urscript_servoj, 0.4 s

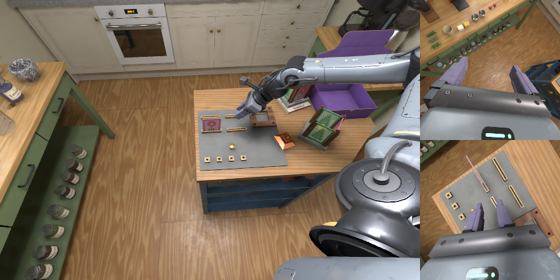R joints 53 101 -81 107 -33 4 -100, 404 -546 171, 47 15 -87, 30 -95 0, 30. L joints 28 115 -2 134 -61 9 -47, 429 399 488, 64 -4 -77, -8 -100 -2, 94. Torso joints 706. Base. Head -54 59. Camera 200 -55 804, 30 -42 -86, -81 -59 0
servoj([0.9244, 1.7608, -1.4070, 1.8709, -0.5742, 0.0757, -1.7520]) # right
rq_move(172) # right
servoj([0.4854, 1.9989, -0.0381, 2.3307, -1.0674, 0.1521, -0.8131]) # left
rq_move(0) # left
set_torso([0.706])
set_base([0.000, 0.000, 0.0000])
set_head([-0.9410, 1.0287])

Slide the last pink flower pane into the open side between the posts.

servoj([0.9451, 1.5438, -1.2993, 1.6750, -0.7571, 0.1888, -2.0222]) # right
servoj([0.4866, 1.9986, -0.0391, 2.3304, -1.0674, 0.1527, -0.8138]) # left
